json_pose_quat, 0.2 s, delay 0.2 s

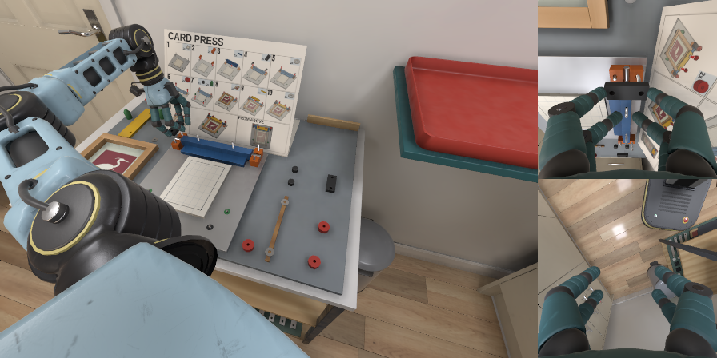R 336 -324 153, 0 0 -100, -13 99 0, 70, tips 19 -43 131, 19 43 131, -19 43 131, -19 -43 131. L 303 645 100, 12 -21 -97, 86 50 -1, 51, tips 18 32 131, 19 -34 131, -19 -15 128, -19 15 128. Base. Head 47 50. Camera 104 57 532, 44 47 -77, 73 -68 0
{"right": {"position": [0.336, -0.324, 0.153], "rotation": [0.002, 0.064, -0.998, -0.002], "gripper": 0.070, "thumb": [0.019, -0.043, 0.131], "index": [0.019, 0.043, 0.131], "middle": [-0.019, 0.043, 0.131], "ring": [-0.019, -0.043, 0.131]}, "left": {"position": [0.303, 0.645, 0.100], "rotation": [0.103, 0.494, 0.861, -0.062], "gripper": 0.051, "thumb": [0.018, 0.032, 0.131], "index": [0.019, -0.034, 0.131], "middle": [-0.019, -0.015, 0.128], "ring": [-0.019, 0.015, 0.128]}, "base": [0.000, 0.000, 0.000], "head": [0.818, 0.872]}

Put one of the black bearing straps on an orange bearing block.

{"right": {"position": [0.336, -0.323, 0.153]}, "left": {"position": [0.301, 0.647, 0.087], "rotation": [0.107, 0.494, 0.861, -0.064], "gripper": 0.035, "thumb": [0.018, 0.022, 0.129], "index": [0.018, -0.016, 0.127], "middle": [-0.019, -0.014, 0.128], "ring": [-0.019, 0.014, 0.128]}}
